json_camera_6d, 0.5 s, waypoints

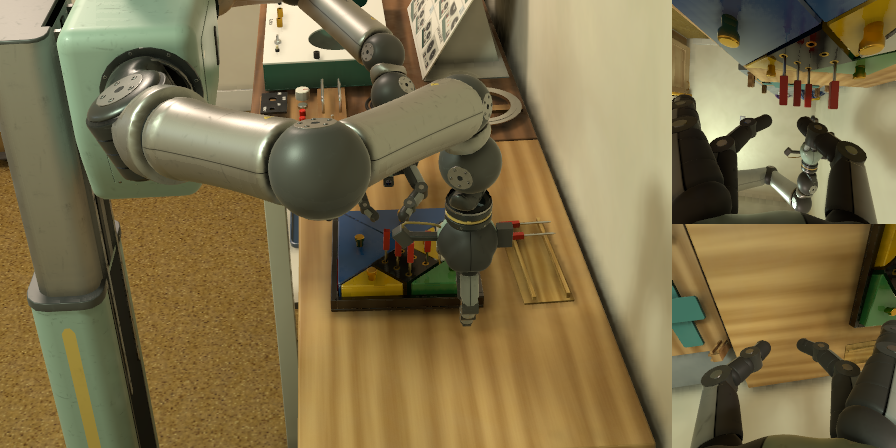R 175 106 1431, 5 78 63, 0 -63 78, 30, tips 0 -25 145, 23 102 130, 0 23 146, -23 103 129. L 83 -19 1668, -6 86 -51, 100 2 -9, 29, tips 0 25 145, 23 -97 134, 0 -22 147, -23 -98 133. Camera 1036, -4 -83 -55
{"right": {"position": [0.175, 0.106, 1.431], "rotation": [-0.999, 0.040, 0.027, -0.004, -0.626, 0.780], "gripper": 0.030, "thumb": [0.000, -0.025, 0.145], "index": [0.023, 0.102, 0.130], "middle": [0.000, 0.023, 0.146], "ring": [-0.023, 0.103, 0.129]}, "left": {"position": [0.083, -0.019, 1.668], "rotation": [0.072, 0.518, 0.853, 0.995, 0.016, -0.094], "gripper": 0.029, "thumb": [0.000, 0.025, 0.145], "index": [0.023, -0.097, 0.134], "middle": [0.000, -0.022, 0.147], "ring": [-0.023, -0.098, 0.133]}}

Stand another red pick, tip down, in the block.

{"right": {"position": [0.175, 0.107, 1.430], "rotation": [-0.999, 0.036, 0.025, -0.003, -0.625, 0.781], "gripper": 0.030, "thumb": [0.000, -0.025, 0.145], "index": [0.023, 0.102, 0.129], "middle": [0.000, 0.024, 0.146], "ring": [-0.023, 0.102, 0.129]}, "left": {"position": [0.143, -0.054, 1.676], "rotation": [0.540, 0.090, 0.837, 0.837, -0.157, -0.524], "gripper": 0.029, "thumb": [0.000, 0.025, 0.145], "index": [0.023, -0.102, 0.129], "middle": [0.000, -0.022, 0.146], "ring": [-0.023, -0.103, 0.129]}}
